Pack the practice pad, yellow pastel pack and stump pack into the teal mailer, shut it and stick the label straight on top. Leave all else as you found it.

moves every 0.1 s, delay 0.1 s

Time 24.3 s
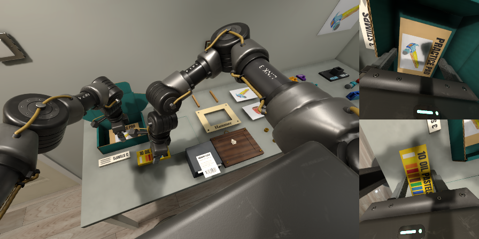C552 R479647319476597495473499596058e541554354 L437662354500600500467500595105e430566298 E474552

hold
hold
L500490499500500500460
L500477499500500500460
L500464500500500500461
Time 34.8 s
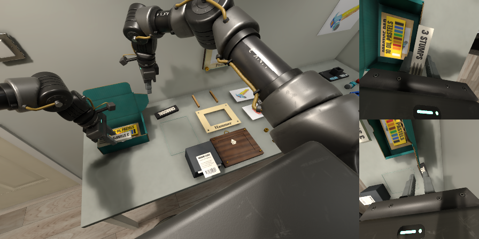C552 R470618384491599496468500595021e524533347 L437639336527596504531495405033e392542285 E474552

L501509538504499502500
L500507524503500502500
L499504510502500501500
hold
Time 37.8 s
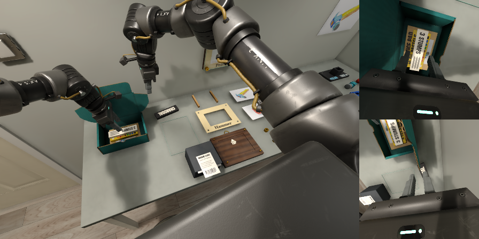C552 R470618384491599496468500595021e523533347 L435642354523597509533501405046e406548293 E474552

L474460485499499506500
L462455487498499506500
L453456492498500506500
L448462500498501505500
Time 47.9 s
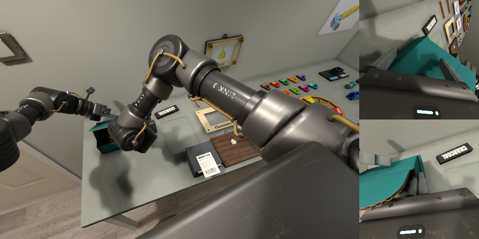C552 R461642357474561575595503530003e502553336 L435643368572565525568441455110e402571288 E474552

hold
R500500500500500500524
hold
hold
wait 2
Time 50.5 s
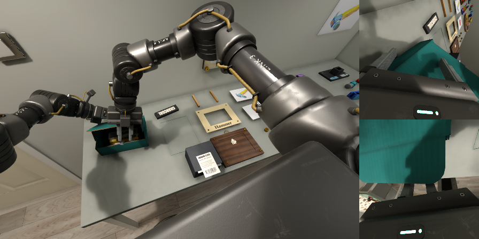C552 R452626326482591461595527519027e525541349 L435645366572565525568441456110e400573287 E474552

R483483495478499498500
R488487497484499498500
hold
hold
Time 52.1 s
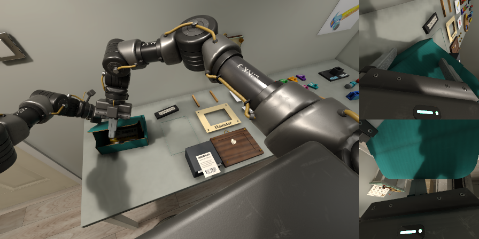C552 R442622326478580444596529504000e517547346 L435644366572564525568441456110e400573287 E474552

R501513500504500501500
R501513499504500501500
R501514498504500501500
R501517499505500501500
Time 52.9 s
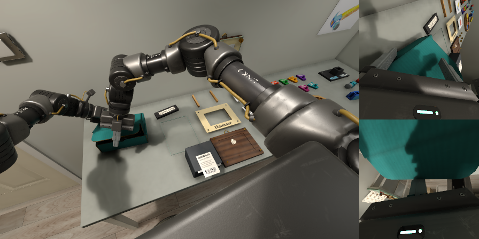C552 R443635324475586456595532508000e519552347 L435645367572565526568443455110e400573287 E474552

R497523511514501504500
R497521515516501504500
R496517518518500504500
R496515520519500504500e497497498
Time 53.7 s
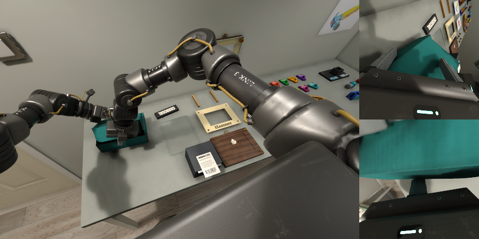C552 R441648334466594495591534523000e519554347 L435644367573564525567441455110e400573287 E474552

hold
hold
hold
L503508498501505502500
R500498502 L504511498503509502500
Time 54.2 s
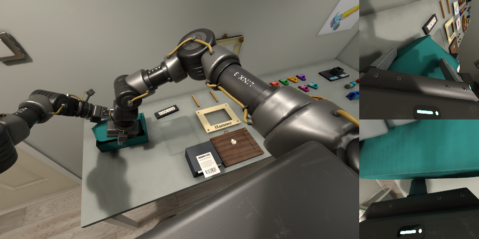C552 R441648334466594496591534523000e519554347 L435644367573563525567441456110e400573287 E474552

R502494497 L504513496505511503500
R503490491 L502513495508511504500
R505488488501500501500 L500512493510511505500
R507489488501500502500 L499510492511511505500
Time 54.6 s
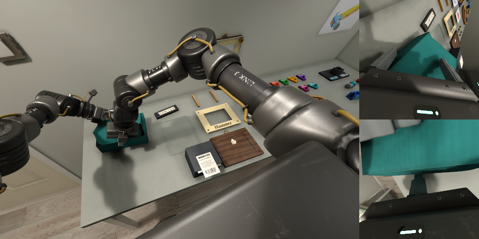C552 R441647332466594496591534523000e519554347 L436646366575563520562444445110e406575289 E474552

R515493490500501505500 L498505494512511505500
R525495493499502509500 L498505495512510504500
R539497493499504514500 L498506495511509504500
R549496490499505518500 L499507495510509503500
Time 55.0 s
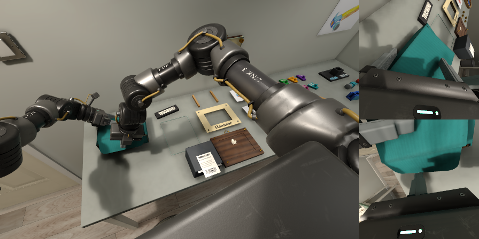C552 R448644328459591498589540522000e528553351 L436649363575564519555457428110e403575288 E474552

R555494486499506520500e590528514 L498507496510508503500
R558494484499506521500e599537502 L497507496509507503500
R558495483499507521500e605546488 L498506497
R556496483499507520500e608552472 L499506499
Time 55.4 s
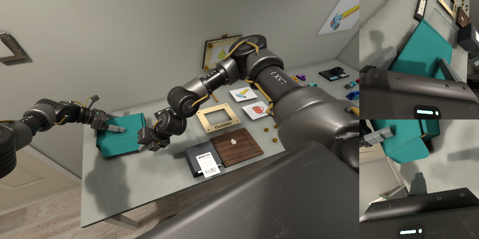C552 R468641323436577501576563515000e562564356 L435651361575563519548469418110e400575286 E474552

R554497483499507518500 L499500501
R551497484499506517500 L499492501
R551497483499507518500 L499482501
R552497482500507518500 L499475500
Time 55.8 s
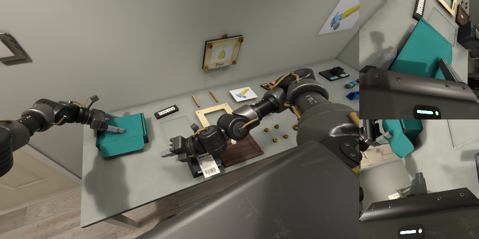C552 R491640315419559507559580506000e602582341 L435650361575564519547470417110e398574285 E474552

R555497480501508518500 L499476500
R557498479501509519500 L500481500
R558500479501510520500 L500489500
R559502479501510520500e527497465
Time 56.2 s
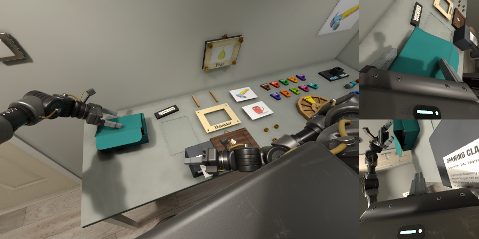C552 R513638308409538516538592501000e628586319 L435641361574564520547471417110e393567285 E474552

R559503479501510519500e517503472
R557505480502511519500
R547506483502510516500
R536506487502508513500
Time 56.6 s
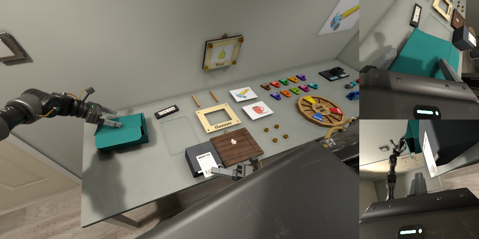C552 R537639300406513531513599498000e637586306 L435640361574564519547471417110e393566284 E474552

R522509492502505508500e501517480
R511513495501503505500e499516483
R504517497e497515487
R501519499e497514489
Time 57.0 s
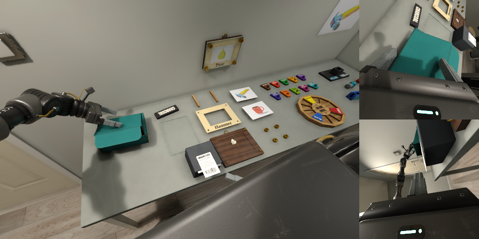C552 R547643296408501539501600499000e638593298 L435640361574564520547471417110e393566284 E474552

R500513499
hold
R499501500
hold
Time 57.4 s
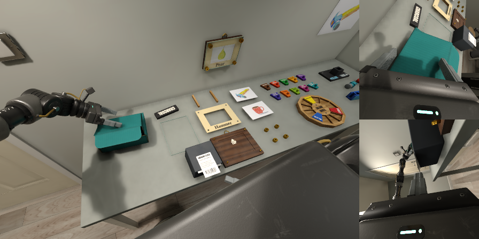C552 R548648296408500539500600499000e637597295 L435640361574564519547471417110e393566284 E474552

hold
R493494499499497498500 L500503503496497499500
R484488499497494495500 L501505506492493498500
R470482501493490492500 L502507509489490497500
R458480502490487489500 L502507509488490497500
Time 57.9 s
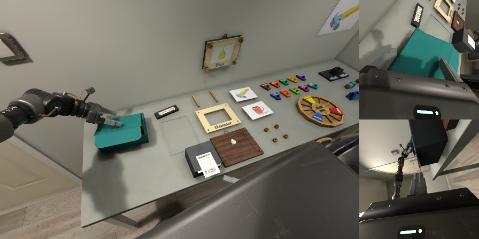C552 R544646296407504536503600498000e638594298 L435641362574564519550466421110e395567285 E474552

R448480505488484487500 L502508508488490497500
R444484507487482487500 L502507506488490497500
R442488510487481487500 L502506505488489497500
R444492513488482487500 L502506505489490497500
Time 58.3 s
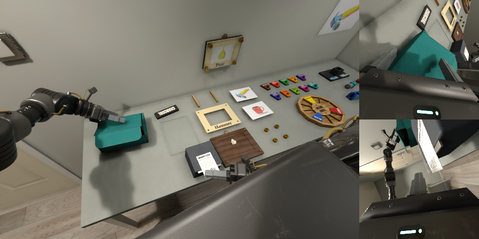C552 R525639298404523514521597484000e637584308 L436643365574564519559451436110e403571289 E474552

R445496515489483487500 L501504503492492498500
R445497516489484486500e448501554 L501502500494495499500
R444498518490484485500
R444498519491484485500
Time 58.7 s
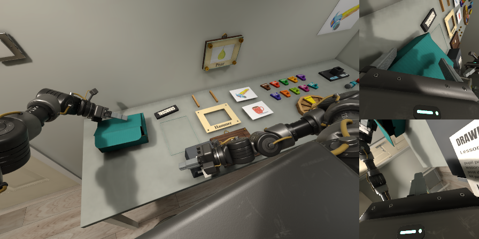C552 R502636303409539486542588476000e622585326 L436645366574564520564442450110e407574290 E474552

R443499519492483484500
R444499517492483483500 L500500500
R445497517494484481500
R447496517495484480500e404469527
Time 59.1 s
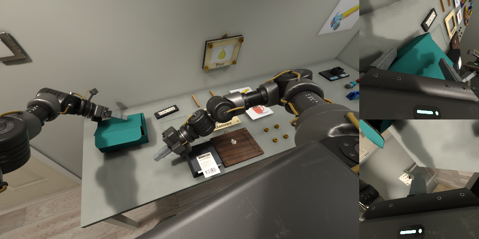C552 R479636311426554461564574479000e590580347 L436645366574565519564441450110e407573290 E474552

R449494516496484480500e401463517
R451494514497485479500
R456492512499487480500
R462491511501489481500
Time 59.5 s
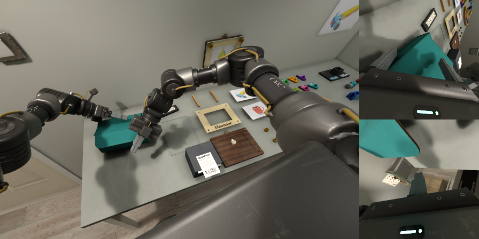C552 R458634318454568443586551492000e551566355 L436645366574565519564441450110e407574290 E474552

R471491508501492484500
R480493505501494488500
R490496503501497494500
R496499502501499498500
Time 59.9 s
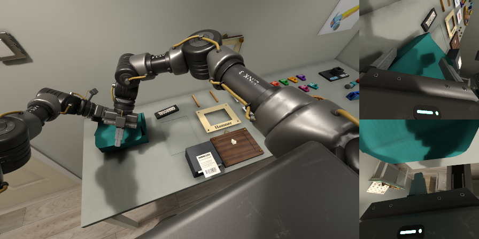C552 R446630321479576439595530504000e520554347 L437645366574565519564441450110e408574290 E474552

hold
hold
hold
R500506498506500502500
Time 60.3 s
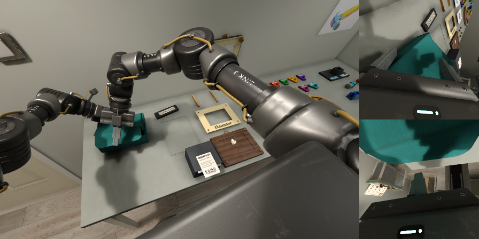C552 R444630322481577439596528505000e516553345 L436645366574565519564441450110e407574290 E474552

R500511498512500503500
R500514498516500504500
R499515500517500505500
R498515501517500505500
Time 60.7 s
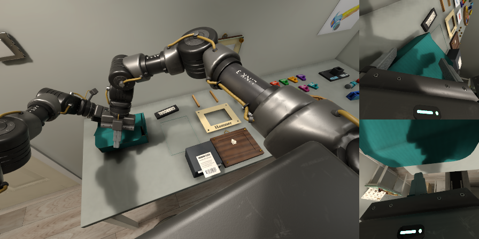C552 R444634321478584450595530509000e519553347 L436645366574565519564441450110e407574290 E474552

R498515503517500505500
R498513505516500504500
R499511506513500503500
R498508508509500502500
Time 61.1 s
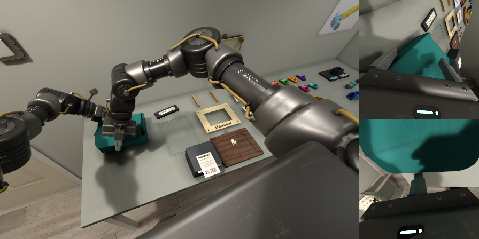C552 R444640322472592471593533517000e521553348 L437645366574565519564441450110e407574290 E474552

R497506511506500502500
R496506513504500502500
R497507513504500501500
R498508513505501501500
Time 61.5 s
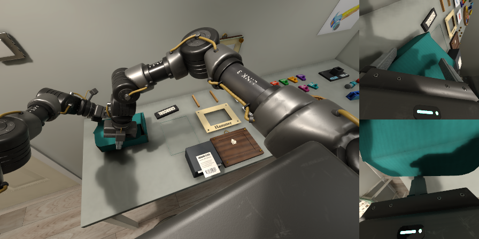C552 R442643326469593480592534520000e520554347 L436645367574565519564442450110e407574290 E474552

R498508512506501501500
R498507513506500502500
R498505514506500502500
R498503515
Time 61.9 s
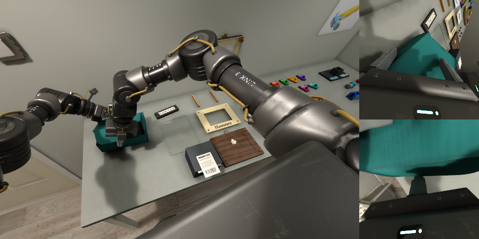C552 R442646331468594487591534522000e520555347 L436645367574564520564442450110e407573290 E474552

R498502516503500500500 L501502499500500500500
R498502516504500501500
R498501515506500502500
R499500510505501502500
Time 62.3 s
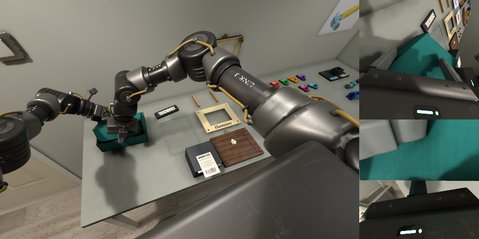C552 R441648337467594492591534525000e519556347 L436644367574564520564441450110e407574290 E474552

hold
hold
hold
L500506499501501501500
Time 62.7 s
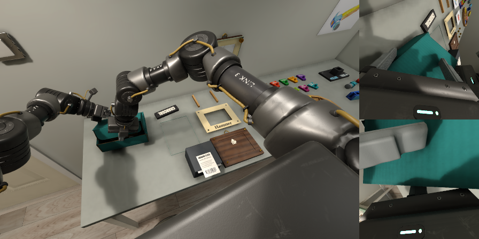C552 R440648339465594496590535525000e520556347 L436644367574564520564441450110e407574290 E474552

R500499500500500500500e497494499 L500509499503503501500
R501495494e498493500 L500511497505505502500
R503491489 L501511495508507503500
R505490485 L499508495510509504500
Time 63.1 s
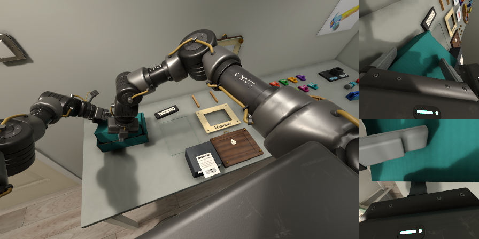C552 R441647337465594496590535525000e519555347 L436648366575564520562444445110e408576290 E474552

R508491485500500502500 L498505495511509504500
R516494487499500505500 L498504495511509504500
R525498489498501509500 L498505495511510503500
R538499488497502514500 L498505496510509503500
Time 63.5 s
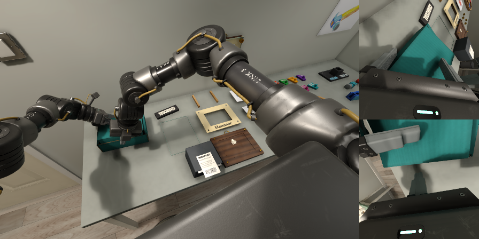C552 R446644332461592496589539525000e525553350 L436649364574564520556456430110e404575288 E474552

R549498485496503518500 L498507496510508503500
R556496483496505519500 L499507496509507503500
R557495482497507519500e594531501 L499507496508507503500
R557495481497508519500e596535489
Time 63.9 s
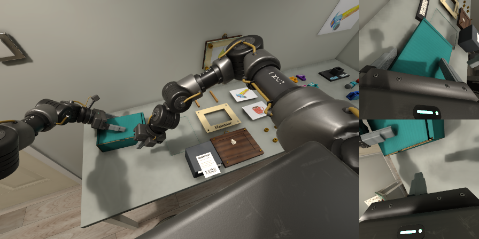C552 R465643326440580495578560518000e554562356 L435652362574564520549468419110e401576286 E474552

R557495481497508518500 L499501499502502501500
R558496481498509518500 L500495500
R558495481498510517500 L500487501
R556495481499511517500 L500478501
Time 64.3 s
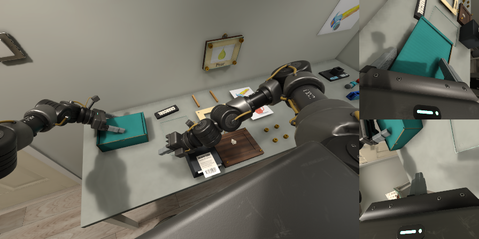C552 R489641318422562501562578507000e593576347 L435651362574564519547471417110e400576286 E474552

R554495481500511517500 L500474499
R555497481501511517500 L499476499
R556498482502511517500e549499451 L499481500
R557500481502512518500 L499490500
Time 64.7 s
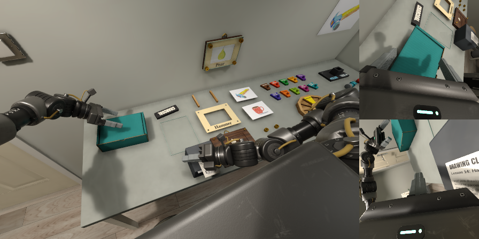C552 R511639310411543514544590498000e624584324 L435641362574564520547471417110e395568285 E474552

R558501480503512519500
R557503478503512520500 L500500500
R555504477504511520500
R546505479504509518500
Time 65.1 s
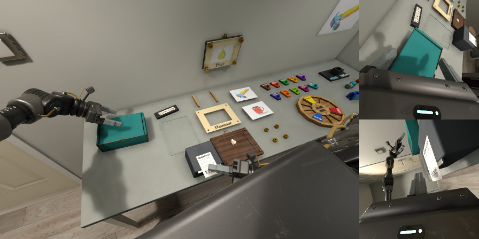C552 R534639302407519531519598496000e637583309 L435640362574564519547471417110e394566285 E474552

R535506482504506515500
R520509488503504510500e498523481
R509513493502502505500e499518483
R503517496e499515485
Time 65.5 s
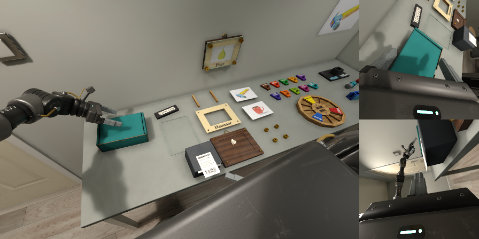C552 R547642297408501539501600500000e638592300 L435640362574564519547471417110e394566285 E474552

R501519498500500501500e498513487
R500513499
hold
hold
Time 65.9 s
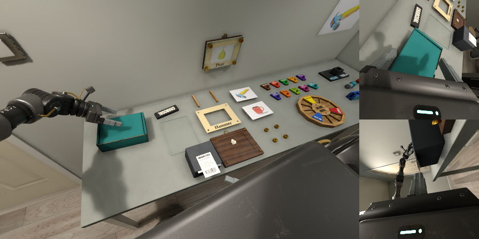C552 R548648296408500539500600500000e637597295 L435640362574564519547471417110e394566285 E474552

hold
R500500499500500500534 L500500500500500500460
R501500499 L500500500500500500460
L500500500500500500460
L500500500500500500460
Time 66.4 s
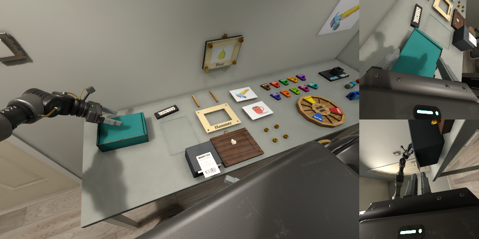C552 R548648296408500539500600500017e637597294 L435640362574564519547471417089e394566285 E474552

L500500500500500500460
R499500500 L500500500500500500460
R494500503 L500499500500500500460
R487500505 L500499500500500500461
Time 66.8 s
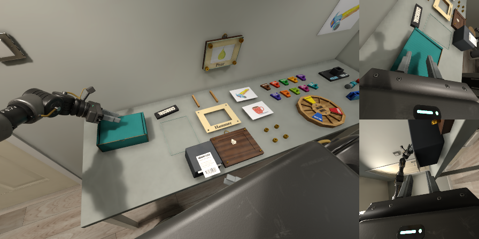C552 R548648296408500539500600500034e637597294 L435640362574564519547471417032e394566285 E474552

R483500507
R483500507
R484500507
R484500507 L500500499
